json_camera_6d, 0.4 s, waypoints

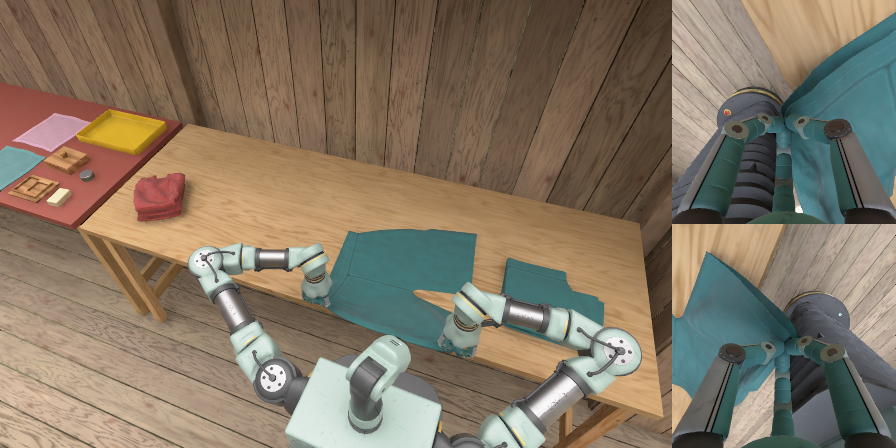R 317 327 1122, 5 64 77, -37 72 -58, 0, tips 0 -8 143, 8 5 143, -7 1 142. L -52 242 1336, 5 63 78, 37 -74 57, 0, tips 0 11 144, 5 -4 142, -5 -3 142. Base. Camera 1226, -3 -67 -74
{"right": {"position": [0.317, 0.327, 1.122], "rotation": [0.927, 0.256, -0.273, -0.371, 0.724, -0.581], "gripper": 0.000, "thumb": [0.000, -0.008, 0.143], "index": [0.008, 0.005, 0.143], "middle": [-0.007, 0.001, 0.142]}, "left": {"position": [-0.052, 0.242, 1.336], "rotation": [-0.929, -0.254, 0.270, 0.366, -0.737, 0.568], "gripper": 0.000, "thumb": [0.000, 0.011, 0.144], "index": [0.005, -0.004, 0.142], "middle": [-0.005, -0.003, 0.142]}, "base": [0.000, 0.000, 0.000]}

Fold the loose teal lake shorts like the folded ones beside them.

{"right": {"position": [0.309, 0.326, 1.093], "rotation": [0.927, 0.259, -0.270, -0.373, 0.700, -0.610], "gripper": 0.020, "thumb": [0.000, 0.011, 0.130], "index": [-0.019, -0.011, 0.121], "middle": [0.018, -0.010, 0.121]}, "left": {"position": [-0.065, 0.261, 1.312], "rotation": [-0.930, -0.252, 0.269, 0.365, -0.722, 0.588], "gripper": 0.020, "thumb": [0.000, -0.010, 0.131], "index": [-0.018, 0.011, 0.122], "middle": [0.019, 0.010, 0.122]}, "base": [0.000, 0.000, 0.000]}
